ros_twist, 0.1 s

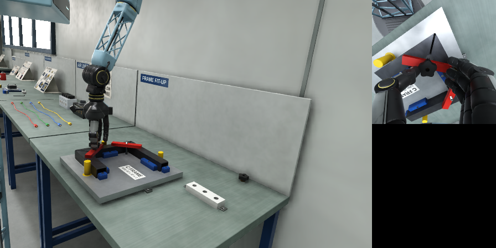R 267 296 119, 2 5 -100, 16 99 6, 63, tips 0 -46 176, 30 40 178, 0 41 178, -30 40 178. Camera 277 -772 481, 34 91 -24, 94 -32 10

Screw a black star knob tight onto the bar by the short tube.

twist: {linear: {x: -0.002, y: -0.019, z: -0.016}, angular: {x: 0.00, y: 0.00, z: 0.00}}
gripper: {position: 0.065}
thumb: {thumb_x: 0.000, thumb_y: 0.010, thumb_z: 0.000}
index: {index_x: 0.000, index_y: 0.000, index_z: 0.000}
middle: {middle_x: 0.000, middle_y: 0.000, middle_z: 0.000}
ring: {ring_x: 0.000, ring_y: 0.000, ring_z: 0.000}
